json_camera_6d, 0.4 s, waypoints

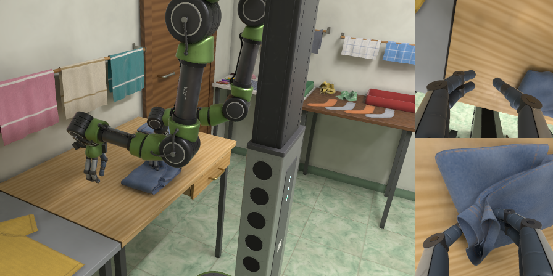R -220 126 1666, -17 97 18, -44 9 -89, 34, tips 0 -27 145, 12 23 146, -12 25 147. L -400 138 1355, -5 91 41, 25 -38 89, 30, tips 0 24 146, 12 -23 147, -12 -23 146. Base. Camera 1631, 5 -91 -41
{"right": {"position": [-0.220, 0.126, 1.666], "rotation": [0.882, 0.229, -0.412, -0.440, 0.086, -0.894], "gripper": 0.034, "thumb": [0.000, -0.027, 0.145], "index": [0.012, 0.023, 0.146], "middle": [-0.012, 0.025, 0.147]}, "left": {"position": [-0.400, 0.138, 1.355], "rotation": [-0.967, -0.143, 0.213, 0.252, -0.383, 0.889], "gripper": 0.030, "thumb": [0.000, 0.024, 0.146], "index": [0.012, -0.023, 0.147], "middle": [-0.012, -0.023, 0.146]}, "base": [0.000, 0.000, 0.000]}

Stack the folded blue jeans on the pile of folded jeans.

{"right": {"position": [-0.222, 0.131, 1.661], "rotation": [0.882, 0.227, -0.412, -0.428, 0.022, -0.903], "gripper": 0.000, "thumb": [0.000, 0.004, 0.132], "index": [0.012, 0.000, 0.139], "middle": [-0.012, 0.000, 0.139]}, "left": {"position": [-0.401, 0.138, 1.355], "rotation": [-0.967, -0.142, 0.213, 0.252, -0.383, 0.889], "gripper": 0.031, "thumb": [0.000, 0.024, 0.146], "index": [0.012, -0.023, 0.147], "middle": [-0.012, -0.023, 0.147]}, "base": [0.000, 0.000, 0.000]}
